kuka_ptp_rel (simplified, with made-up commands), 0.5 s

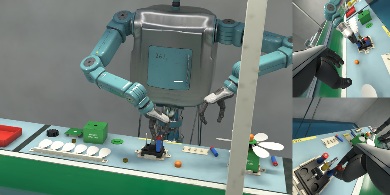R joints 59 17 -77 81 86 -62 -54, 399 25 92, -2 0 -100, -30 95 1, 5, tips 16 32 124, 16 59 125, 6 44 63. L joints 80 71 -92 119 89 -42 -18, 407 232 203, 0 0 -100, -47 88 0, 46, tips 15 -16 124, 21 -77 126, 4 -77 125. Torso joints 348. Base. Camera 2046 339 810, -93 -21 -31, -24 97 5

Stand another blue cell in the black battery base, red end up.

R: PTP_REL {A1 -1.17, A2 -2.07, A3 0.12, A4 -5.29, A5 1.65, A6 -0.65, A7 -3.33}
R: GRIP(0.0)
L: GRIP(46.6)
